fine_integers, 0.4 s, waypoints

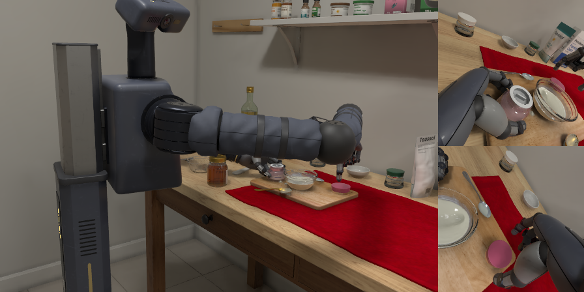R 651 -91 844, 0 0 -100, 71 71 0, 53, tips 15 0 124, 15 93 125, 6 43 76, -10 40 66, -21 39 60. L 540 105 802, 20 -88 -42, -98 -22 0, 54, tips 16 -12 124, 24 -79 125, 6 -83 125, -10 -43 56, -22 -42 51. Base. Camera -241 -1083 1230, 42 88 -23, 91 -42 2
65138,-9060,84432,-12031,-29006,71,5263,1534,45,12413,1521,9301,12514,609,4315,7575,-988,4027,6633,-2146,3860,5953,53959,10466,80198,17182,-13716,10900,5425,1563,-1173,12437,2374,-7941,12521,610,-8256,12509,-1024,-4301,5590,-2201,-4194,5073,0,0,0

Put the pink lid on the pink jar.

65138,-9040,84430,-12031,-29005,73,9600,1523,-1206,12303,2369,10636,12389,606,10103,12620,-993,4034,6650,-2123,3855,5947,53959,10449,80143,17183,-13704,10889,3938,1642,-2465,12335,2283,-7325,12441,586,-7654,12412,-1060,-4251,5569,-2147,-4154,5102,2,1,1
